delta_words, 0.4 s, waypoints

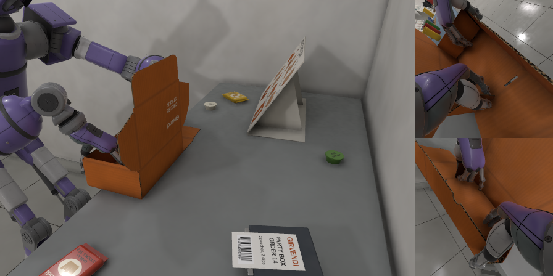R -270 453 670, -10 99 -1, 99 10 9, 80, tips 15 -2 125, 21 94 126, 4 94 125, -12 97 121. L -124 469 832, 29 95 12, 31 -21 93, 0, tips 17 -37 126, 25 -49 120, 2 -44 82, -23 -115 120. Base. Camera 1336, 0 47 88, 100 0 0

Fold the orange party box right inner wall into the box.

R right 1 down 5 near 8 tipnear 5 cw 6 close 2t499502499i500500500m500500500r499497500 L right 1 down 19 away 5 tipaway 2t504486496i495510495m500500500r502503502 B500500500
